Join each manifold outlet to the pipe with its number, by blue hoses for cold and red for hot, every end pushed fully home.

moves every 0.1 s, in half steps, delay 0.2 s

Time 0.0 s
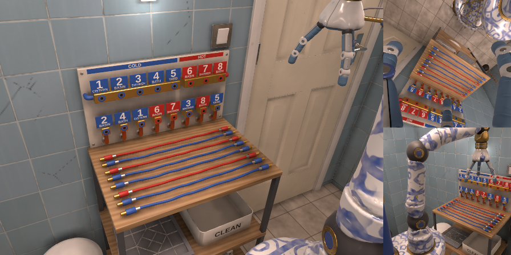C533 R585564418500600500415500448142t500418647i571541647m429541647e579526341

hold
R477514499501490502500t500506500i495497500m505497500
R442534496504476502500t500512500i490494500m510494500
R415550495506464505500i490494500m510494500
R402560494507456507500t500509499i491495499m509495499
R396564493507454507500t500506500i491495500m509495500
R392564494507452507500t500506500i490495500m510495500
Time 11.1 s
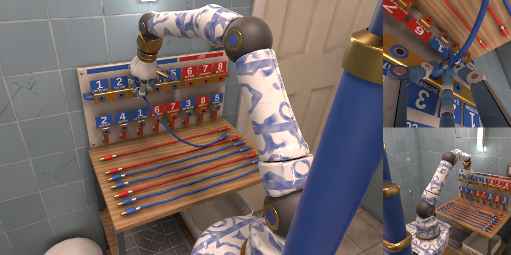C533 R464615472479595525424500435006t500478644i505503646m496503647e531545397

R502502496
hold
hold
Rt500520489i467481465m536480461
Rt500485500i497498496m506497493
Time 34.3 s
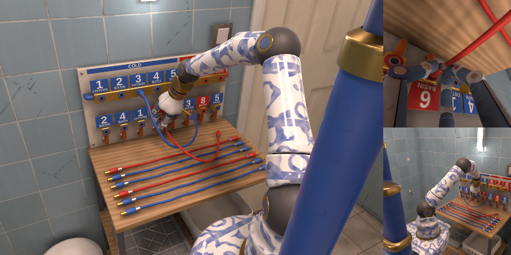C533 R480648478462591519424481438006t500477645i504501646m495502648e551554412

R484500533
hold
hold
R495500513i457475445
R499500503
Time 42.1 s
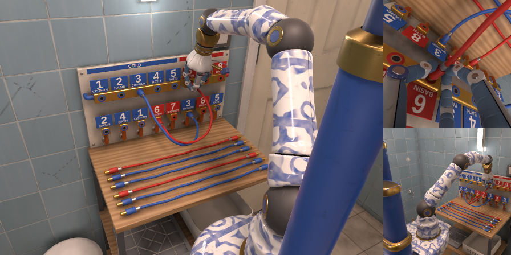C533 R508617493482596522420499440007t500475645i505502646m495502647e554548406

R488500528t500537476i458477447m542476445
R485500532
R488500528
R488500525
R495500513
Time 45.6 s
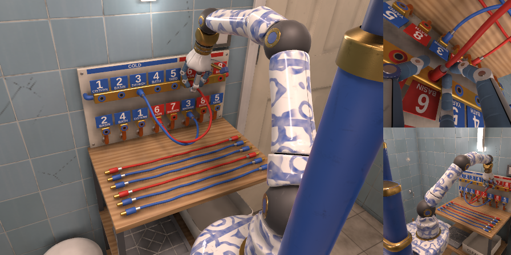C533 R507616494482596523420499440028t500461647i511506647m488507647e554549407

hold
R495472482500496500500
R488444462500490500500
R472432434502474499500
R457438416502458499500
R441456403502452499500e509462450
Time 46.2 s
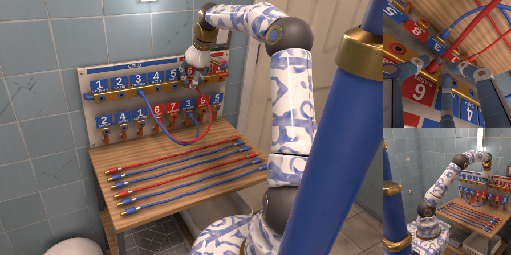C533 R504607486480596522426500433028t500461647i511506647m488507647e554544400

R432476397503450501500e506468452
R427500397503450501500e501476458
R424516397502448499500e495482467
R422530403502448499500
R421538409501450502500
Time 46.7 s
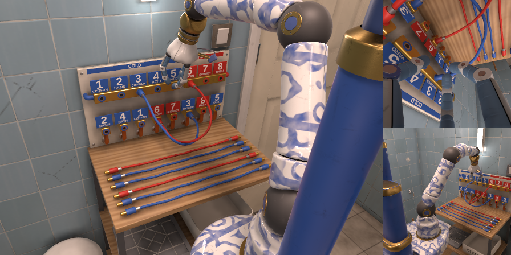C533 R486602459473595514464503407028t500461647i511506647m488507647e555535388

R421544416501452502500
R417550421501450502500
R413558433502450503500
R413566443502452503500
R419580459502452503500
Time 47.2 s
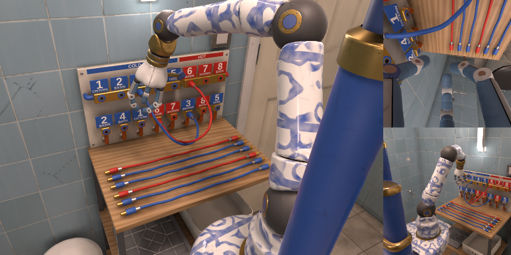C533 R466614438469595503505505400028t500461647i511506647m488507647e549538392

R431596477502450503500
R458612499502452503500
R484620516502454503500
R504608524502462503500
R514590524502472503500
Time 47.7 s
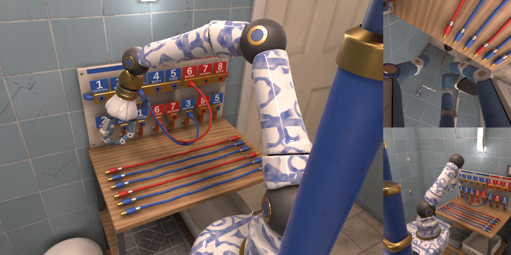C533 R449642431469594489552507415028t500461647i511506647m488507647e539555411

R513550515
R506516505501496502500
hold
hold
R499520503t500503500i498499500m503498500
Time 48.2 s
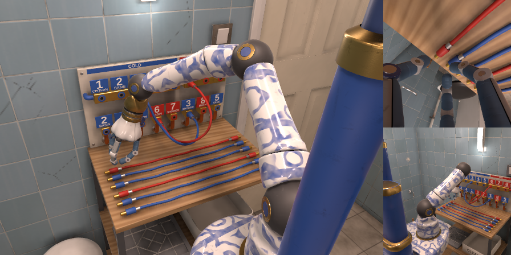C533 R451655434469594486563509423028t500461647i511506647m488507647e540563417

R499542506502502499500t500505500i496498500m505497500
R497552507i496498500m505497500
R498550504t500505500i495498500m506497499
R499540503t500505500i495498500m505497499
R499526503t500505500i496498500
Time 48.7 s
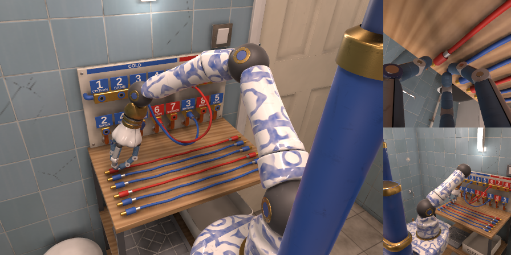C533 R450665435470594486563509423019t500466647i508504647m493504647e537568419

R501514502t500505500
Rt500505500
R497506499499500498500t500505500
R498498497499502498500t500511496i488493492m518493489
R496468483500508500500t500522490i475486479m531485476
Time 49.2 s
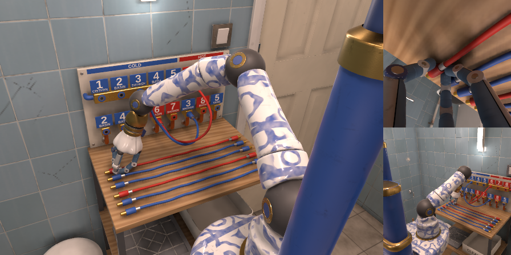C533 R450668436470594486563509423011t500472647i504502646m491502648e536569420

R497430468501518502500t500530483i466481465m539480462
R502398460503536501500t500524488i471484473m533483471
R506386467503552501500t500522490i472485476m531484474
R522390493503558501500t500525488i469483472m534482469
R542402527503556501500t500527485i467482467m537481464
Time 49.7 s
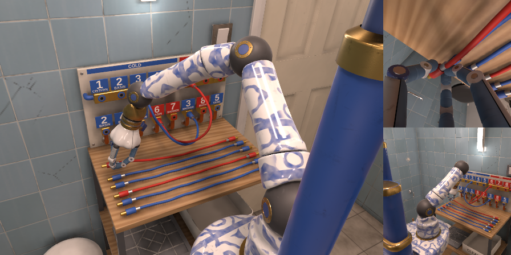C533 R450648429467594497540511409008t500475646i503501645m494501647e539551407

R553420560502556499500t500529484i466481465m538480462
R556432578503554498500
R548422574503552498500
R542404561503550498500
R543394546503546498500
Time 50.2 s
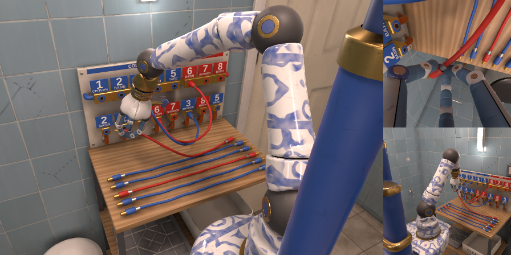C533 R463625444470594516490514402007t500475645i503501645m494501647e545537391

R550398538503546498500
R573436535503544498500
R591484534502540496500
R589538541502538496500
R570580546502536496500
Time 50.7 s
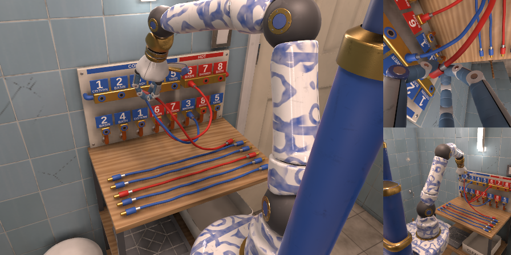C533 R478606454480594529454517413007t500475645i503501645m494501647e548531379

R552604552501532497500
R539608553502530499500
R529612553502526499500
R520608554502520499500
R516602552502514499500
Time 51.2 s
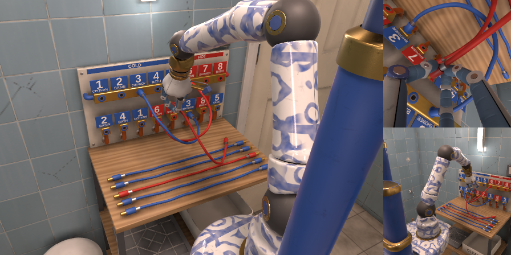C533 R495629468492594534430518431007t500475645i503501645m493501647e546537391

R510588544502508499500
R505554525
hold
Rt500526486i468482469m536481466
Rt500520491i474485478m531485475
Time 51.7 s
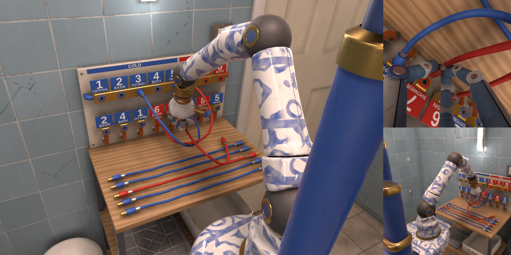C533 R498650478496594535424519438007t500475645i503501645m493501647e542546402

Ri474486478m530485476
R497500502t500524488i471484473m534483470
R488498511503498501500t500527485i467482467m537481464
R481496518507498503500t500528485i467481466m538480463
R482496517504498502500
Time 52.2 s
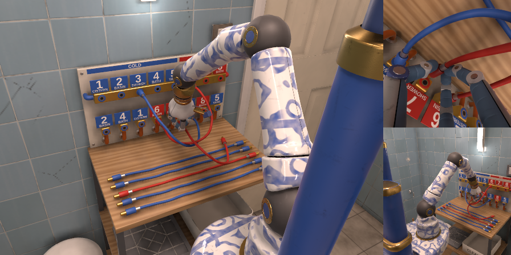C533 R497649479495593536424520438007t500475645i503501646m493502647e541546402

R490498514i467481466
R495500513
R495500513
R495500513
R492498517503500501500t500529484i465480463m539480460
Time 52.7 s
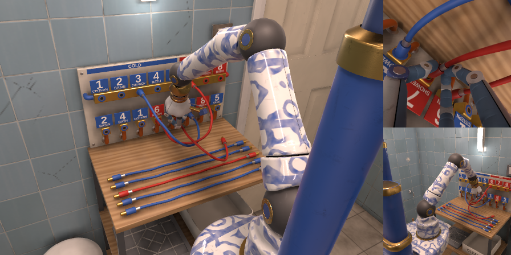C533 R494649483494593537425520437007t500476645i503501645m493502647e540548405

R490498521t500533480i462479456m542478453
R490502524t500536477i460477450m544477446
R486500529t500537475i458477446m544476443
R484500533501498502500
R485500527
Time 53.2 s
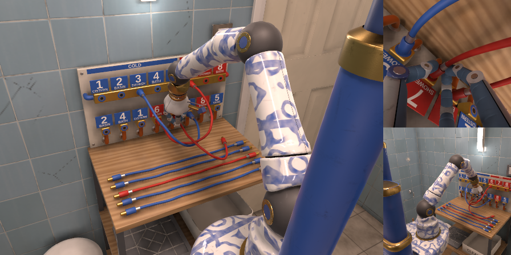C533 R493649485495593537424521438006t500477644i504502646m495503647e539551407

Rt500535477i457475445
R492502513
R497502502
R501502497
R501500494
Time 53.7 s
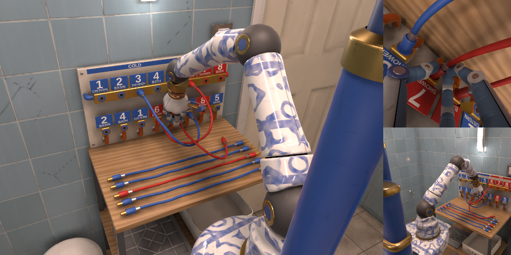C533 R493649486495593537424520438006t500478643i504503646m495503647e539551407

hold
Rt500534479i459476450m543476447
Rt500531482i462478456m541477453
Rt500526487i466480466m537479463
Rt500510495i477487480m526486477
Rt500477499i508505501m494504499
Rt500478498
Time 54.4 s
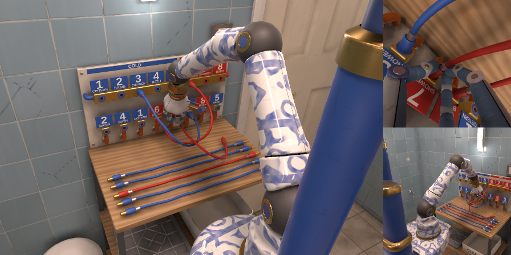C533 R493649486494592538425520437007t500476645i504502646m494502648e539550406

R503500501t500478497
Rt500491500
Rt500503503
Rt500507504
Rt500507503
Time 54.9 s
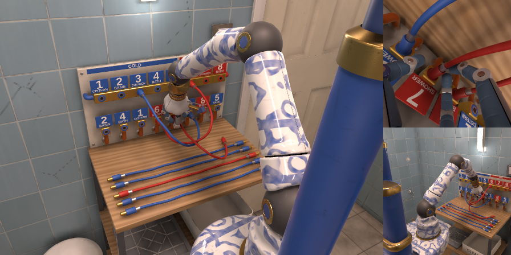C533 R493649486494593537425520437033t500453643i511507647m489506646e539550406

hold
hold
hold
hold
R500472486
R500442468500502500500
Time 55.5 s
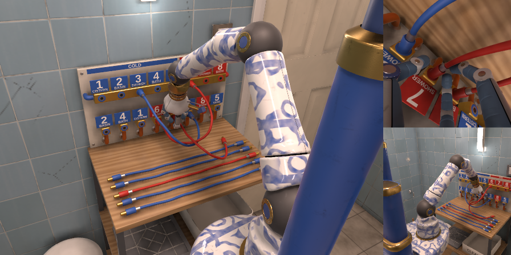C533 R493649486494593537425520437028t500460646i511507647m488506647e539550406

R506414455498504501500
R514400449497506502500
R526394446495508503500
R537394448495508503500
R558406458497506502500
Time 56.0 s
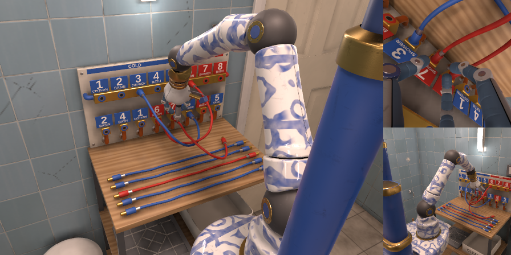C533 R495629476494593537422519440028t500460646i511507647m488506647e545537391

R580420472497506502500
R600444494495508503500
R611472516495508503500
R614502536496508505500
R608526548498506504500
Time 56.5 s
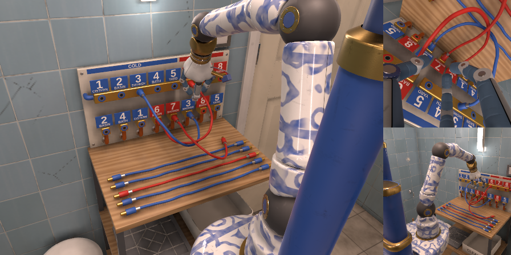C533 R515609469493593535418514445028t500460646i511507647m488506647e554530375

R591554554498506504500
R572576555498508504500
R545596544499510503500e530534565
R520610530499508503500e520536561
R498618508499508503500
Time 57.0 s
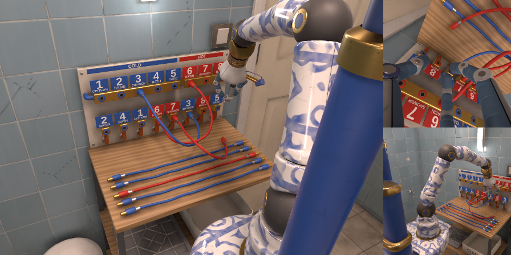C533 R540625482491594533413509451028t500460646i511507647m488506647e562535388

R484618491499508503500
R478600479499506503500
R479576476499504503500
R487540485
R494514495
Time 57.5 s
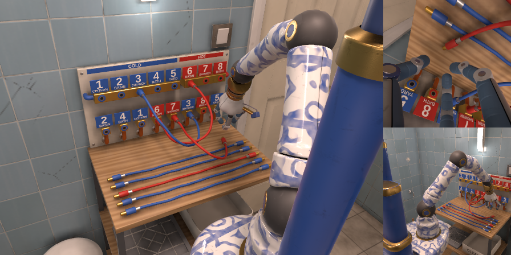C533 R538651481491594532410506456028t500460646i511507647m488506647e561543399

hold
hold
R503518501493500497500t500502500i497498500m502499500
R504538502489502498500t500505500i496497500m504498500
R504548502489502498500i495497500m504498500
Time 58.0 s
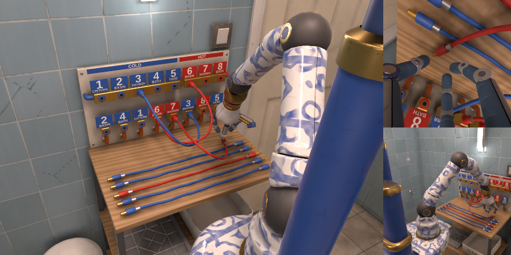C533 R537655479491594532410506456028t500460646i511507647m488506647e560544401

R504546499493500497500t500505500i495497500m505498500
R503538498t500505500i495497500m505498500
R502526499t500505500m505497500
Rt500505500
R502504499t500505500
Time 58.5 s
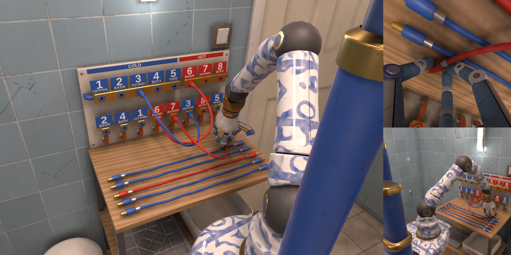C533 R538667479493597525410505456016t500468646i506503648m493504647e560550407

Rt500505500
R501498502t500511496i485492490m518491488
R503474501t500521490i472484476m531484474
R509442499501496502500t500526486i467482468m535481467
R518410498502490503500t500520491i472485476m530485475
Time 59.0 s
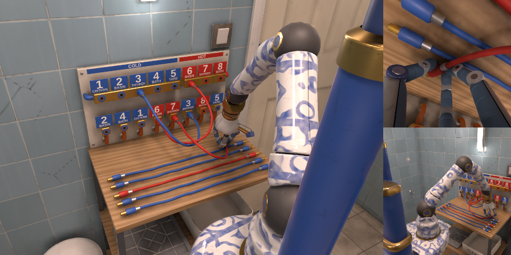C533 R538665479493597525410505457009t500474646i504501647m494502647e560549406

R526392499503484505500t500521490i470484474m532484473
R520384501505482507500t500524488i467482470m535482469
R507380503503482508500t500527486i465481465m537481464
R487382509502482506500t500528485i464480463m538480462
R469390519502484506500
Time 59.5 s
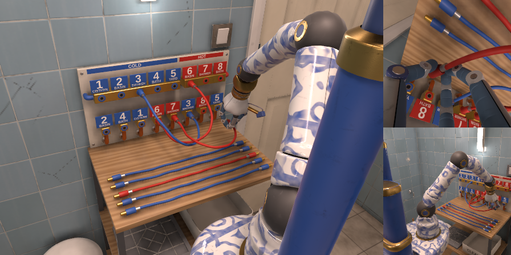C533 R542640479486595527415503447008t500474645i504501647m494501647e568539392

R449410535501488504500
R437434550501492504500
R441470552501494502500
R457496544
R476506526501500502500
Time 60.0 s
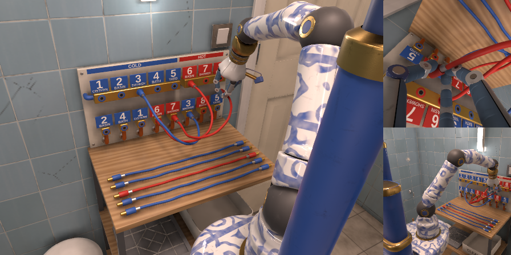C533 R531616488479594526422500437008t500475645i504501646m494501647e565541396

hold
Rt500523489i468483471m534483470
Rt500520491i472485476m530485475
R499500503503498501500t500523489i468483471m534483470
R493496512507492503500t500527486i465481465m537481464
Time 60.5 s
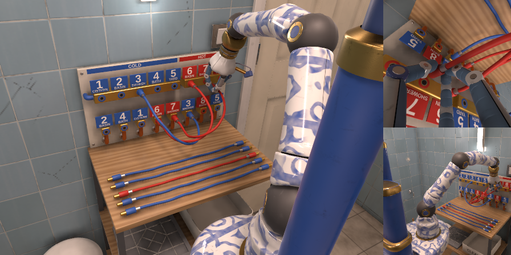C533 R526617492479594526422500437008t500475645i504501647m494501647e564543400

R486496519508488504500i464481464m538480463
R486498519505492504500
R489498515
R492498513t500528485
R495500513
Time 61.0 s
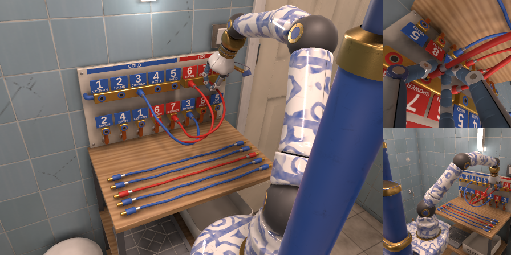C533 R523616496475592529427501432008t500475645i504501646m494501647e564545402

R495500513
R492498517t500529484i462480460m539479459
R490500521t500533480i459478453m542477452
R491502523t500536477i457477446m544476445
R488498528t500537476i456476442m544475442
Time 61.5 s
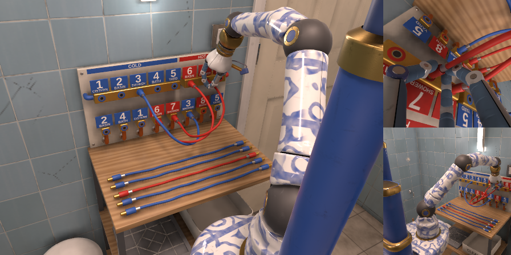C533 R522617499475593528426501432007t500475645i504501647m495502647e563548405

R483500531
R486500526t500535477
R489500522
R493500512
R498500501
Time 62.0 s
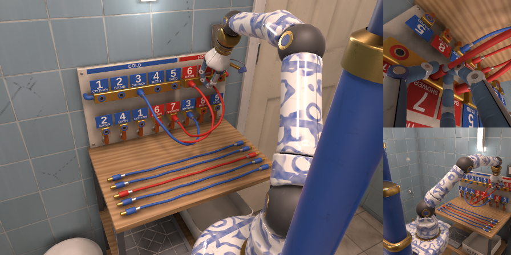C533 R522617501476593528426500433007t500478643i506504648m497505647e562551408

R499500496
R501498494
R499498496
Rt500533480i457475446m543475446
Rt500533479m543475445
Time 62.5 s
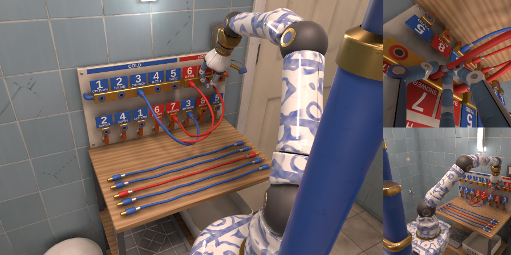C533 R522617501475592529426501432006t500477644i505502647m495503647e563548406

Rt500535477i456475442m544474441
Rt500519490i464480462m535479462
Rt500483500i494497493m505497493
Rt500475499i507505500m493504499
Rt500475498
Rt500486500m495505501
Rt500503502
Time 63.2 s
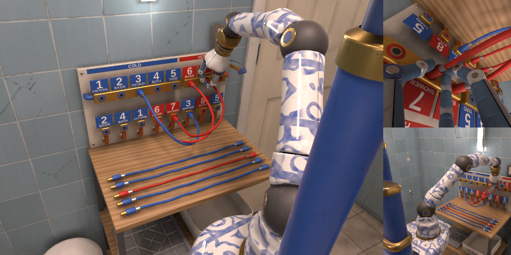C533 R522617500475592529426501432027t500455643i508504646m491504646e563548405

Rt500509503
Rt500509503
hold
hold
hold
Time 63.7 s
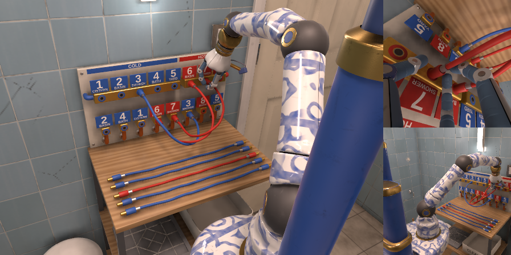C533 R522616500475592529426501432028t500460646i511507647m489506646e563548405

hold
R499474484500496500500
R492448464500492500500
R477440438501478497500
R461448418501466497500
R446464404501458497500
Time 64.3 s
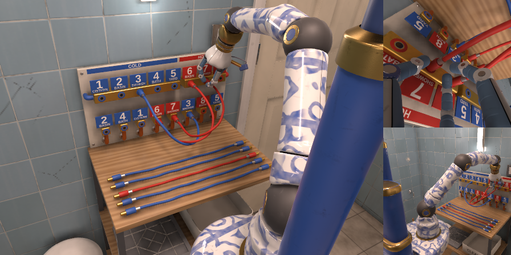C533 R520608493473592527432502427028t500461646i512507647m489506646e563543399

R438482399501456497500
R436500399498456497500
R437512398498458497500
R438522399499458498500
R438528399501456497500
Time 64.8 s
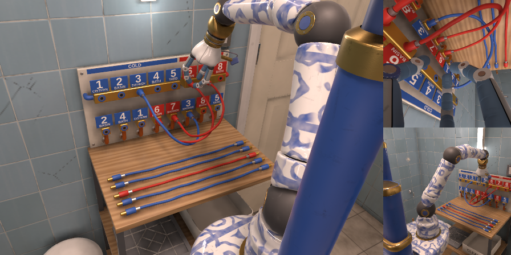C533 R504604466467593517464504407028t500461646i512507647m489506646e562534385

R439536401501456497500
R440542405499458498500
R440548412500458500500
R439554418502458499500
R435562423502458499500
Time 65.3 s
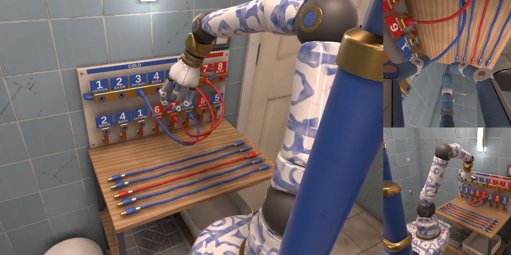C533 R487614440465594504504506400028t500461646i511507647m489506646e558531378

R432568433502458499500
R433578444502458499500
R435586455502458499500
R439592464503458501500
R447594476503462501500
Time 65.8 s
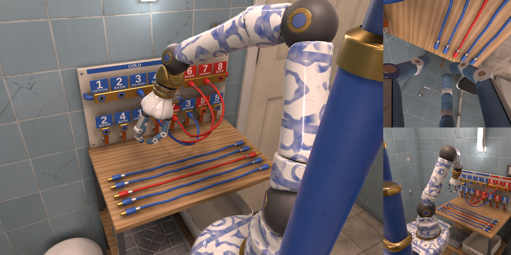C533 R469635423468594492542507410028t500461646i511507647m489506646e552538392

R459586482501470502500
R470570489501480502500
R487540495503490501500
hold
hold
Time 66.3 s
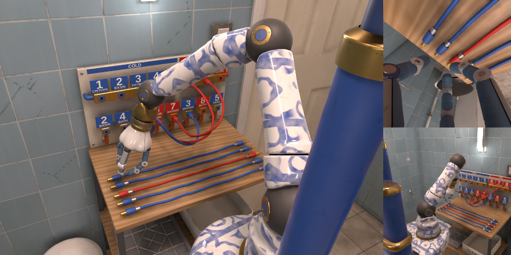C533 R459654418470594485563508423028t500461646i511507647m489506646e542550406

hold
hold
hold
R498520504t500504500i495497499m504498500
R496542505498502501500
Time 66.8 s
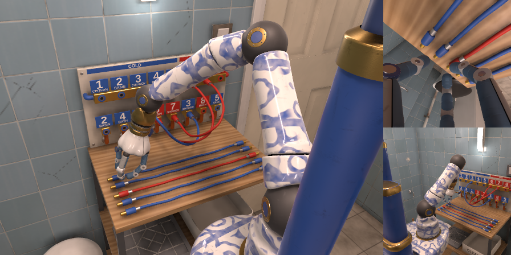C533 R459655418470594486563509423028t500461646i511507647m489506646e542549406

R496552505t500505500i495497500m504498500
R498550504t500505500i496498500m504497500
R499538503i496498500m504498500
R499526503t500505500m504498500
R500512500t500505500
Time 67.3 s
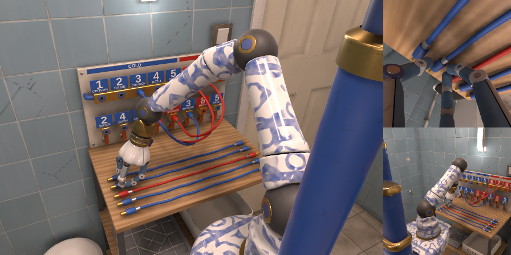C533 R459667419470594486563508422016t500468646i506504647m493504647e538556411

Rt500505500
Rt500501500i501501500
R498502501500502500500t500511496i487493491m519491488
R498478504501510502500t500522490i474485478m531483474
R497452507501522502500t500530483i466481465m538479461
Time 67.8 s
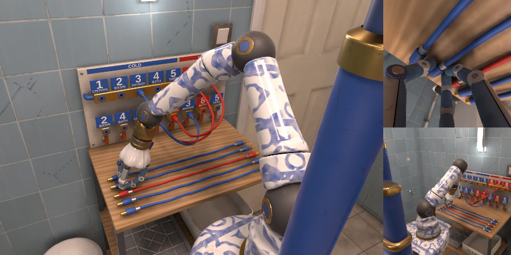C533 R459667419469594486561508422010t500473646i504501646m493502647e538556412

R496446508503540501500t500524489i471484474m532483471
R492456510503554501500t500522490i473486477m531485474
R490464514504562499500t500524489i470484473m534483470
R490466521504564499500t500527486i468483468m536481465
R488470528504562499500t500528485i466482466m538481463
